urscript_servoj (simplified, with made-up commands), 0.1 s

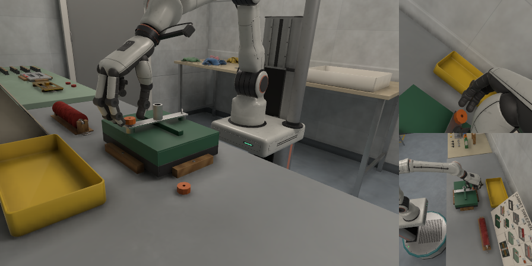R joints -7 10 98 -14 41 -3, 692 93 940, -1 1 -100, 100 4 -1, 42, tips 21 35 176, 34 98 178, 8 98 178, -14 57 94, -30 55 85. Torso joints 362. Camera 1016 686 1145, -65 -67 -35, -73 68 4
servoj([-0.1223, 0.1807, 1.7076, -0.2467, 0.7131, -0.0605])
rq_move(177)
set_thumb([0.021, 0.035, 0.176])
set_index([0.034, 0.098, 0.178])
set_middle([0.008, 0.098, 0.178])
set_ring([-0.014, 0.057, 0.094])
set_little([-0.030, 0.055, 0.085])
set_torso([0.362])

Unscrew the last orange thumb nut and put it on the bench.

servoj([-0.1849, 0.1829, 1.7052, -0.5333, 0.7741, 0.3427])
rq_move(178)
set_index([0.034, 0.097, 0.178])
set_ring([-0.014, 0.057, 0.093])
